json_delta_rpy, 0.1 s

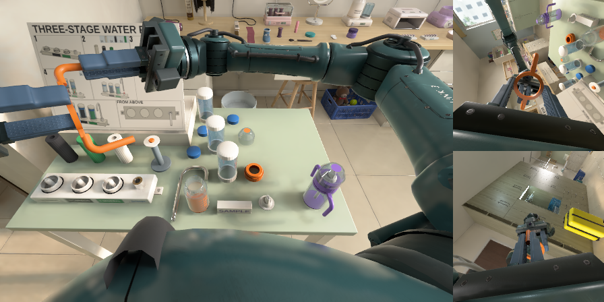R 416 66 380, -31 93 19, 47 33 -82, 8. L 355 103 360, 24 -95 -21, 46 30 -84, 57. Base. Head -19 50. Camera 103 -25 517, 61 -21 -76, -32 -95 0

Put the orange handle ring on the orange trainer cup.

{"right": {"grip": 0.00}, "left": {"grip": 0.42}}
